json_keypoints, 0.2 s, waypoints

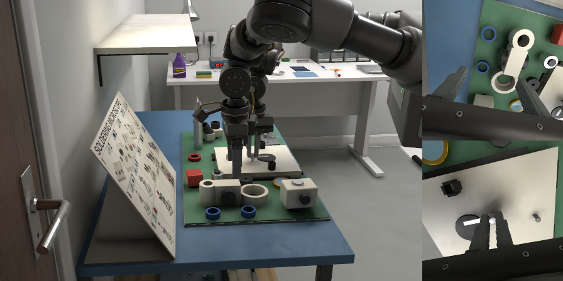R 507 -30 840, 0 1 -100, 94 35 0, 11. L 506 234 922, 0 0 -100, 34 -94 0, 81. Camera 304 1162 1360, 25 -89 -37, -96 -27 -1
{"right": {"points": [506.8, -30.8, 960.1, 491.9, -35.1, 840.1, 521.3, -24.2, 840.1]}, "left": {"points": [506.0, 234.8, 1041.8, 522.9, 186.5, 922.0, 488.5, 281.9, 921.6]}}

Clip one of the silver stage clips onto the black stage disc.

{"right": {"points": [506.9, -30.7, 952.4, 497.3, -33.2, 832.4, 516.4, -26.2, 832.4]}, "left": {"points": [506.0, 235.0, 1041.8, 522.9, 186.7, 922.0, 488.5, 282.1, 921.6]}}
